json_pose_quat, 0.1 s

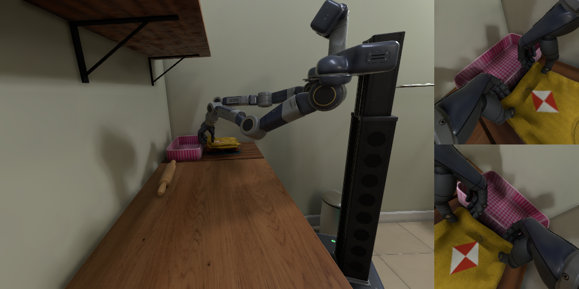R 712 -229 89, -17 3 -99, 87 48 -13, 30, tips 14 24 124, 21 69 125, 4 69 125, -12 68 121, -28 71 109. L 666 -116 88, -14 -30 -94, -99 7 12, 30, tips 15 -24 124, 21 -69 125, 4 -69 125, -13 -69 121, -28 -70 109. Base. Camera 194 991 394, 34 -90 -27, -94 -34 -5
{"right": {"position": [0.712, -0.229, 0.089], "rotation": [0.078, -0.509, -0.857, 0.031], "gripper": 0.030, "thumb": [0.014, 0.024, 0.124], "index": [0.021, 0.069, 0.125], "middle": [0.004, 0.069, 0.125], "ring": [-0.012, 0.068, 0.121], "little": [-0.028, 0.071, 0.109]}, "left": {"position": [0.666, -0.116, 0.088], "rotation": [0.156, 0.680, -0.714, 0.061], "gripper": 0.030, "thumb": [0.015, -0.024, 0.124], "index": [0.021, -0.069, 0.125], "middle": [0.004, -0.069, 0.125], "ring": [-0.013, -0.069, 0.121], "little": [-0.028, -0.070, 0.109]}, "base": [0.000, 0.000, 0.000]}

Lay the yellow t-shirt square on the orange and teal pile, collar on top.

{"right": {"position": [0.711, -0.229, 0.090], "rotation": [0.077, -0.509, -0.857, 0.027], "gripper": 0.028, "thumb": [0.015, 0.025, 0.124], "middle": [0.004, 0.068, 0.126]}, "left": {"position": [0.666, -0.117, 0.090], "rotation": [0.157, 0.680, -0.714, 0.061], "gripper": 0.029, "middle": [0.004, -0.068, 0.125]}}
